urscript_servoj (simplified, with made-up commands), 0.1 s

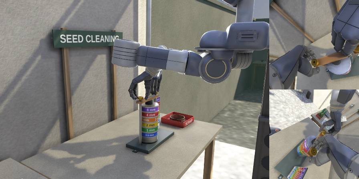R joints 39 82 -78 85 112 -80 -55, 461 -81 280, 0 0 -100, -18 98 0, 38, tips 15 20 125, 21 73 125, 4 73 126, -13 74 122, -27 76 109. L joints 27 99 -92 111 61 -89 96, 465 68 280, 0 0 -100, -98 -18 0, 38, tips 15 -20 124, 21 -73 126, 3 -73 125, -13 -74 122, -28 -76 109. Torso joints 609. Base. Camera -139 1008 561, 55 -81 -21, -83 -56 0
right: servoj([0.6769, 1.4369, -1.3576, 1.4882, 1.9487, -1.3931, -0.9665])
right: rq_move(154)
right: set_thumb([0.015, 0.020, 0.125])
right: set_index([0.021, 0.073, 0.125])
right: set_middle([0.004, 0.073, 0.126])
right: set_ring([-0.013, 0.074, 0.122])
right: set_little([-0.027, 0.076, 0.109])
left: servoj([0.4713, 1.7226, -1.6017, 1.9434, 1.0569, -1.5447, 1.6837])
left: rq_move(154)
left: set_thumb([0.015, -0.020, 0.124])
left: set_index([0.021, -0.073, 0.126])
left: set_middle([0.003, -0.073, 0.125])
left: set_ring([-0.013, -0.074, 0.122])
left: set_little([-0.028, -0.076, 0.109])
set_torso([0.609])
set_base([0.000, 0.000, 0.0000])

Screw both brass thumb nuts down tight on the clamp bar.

right: servoj([0.5181, 1.4496, -1.3359, 1.2737, 2.0286, -1.6576, -1.3817])
right: rq_move(184)
right: set_thumb([0.015, 0.026, 0.125])
right: set_index([0.021, 0.069, 0.125])
right: set_middle([0.004, 0.067, 0.126])
right: set_ring([-0.013, 0.068, 0.121])
right: set_little([-0.027, 0.072, 0.109])
left: servoj([0.2833, 1.7624, -1.6597, 1.7930, 1.1846, -1.7828, 2.0912])
left: rq_move(181)
left: set_thumb([0.015, -0.025, 0.124])
left: set_index([0.021, -0.067, 0.126])
left: set_middle([0.004, -0.069, 0.125])
left: set_ring([-0.013, -0.068, 0.122])
left: set_little([-0.028, -0.071, 0.109])
set_base([0.000, 0.000, 0.0001])
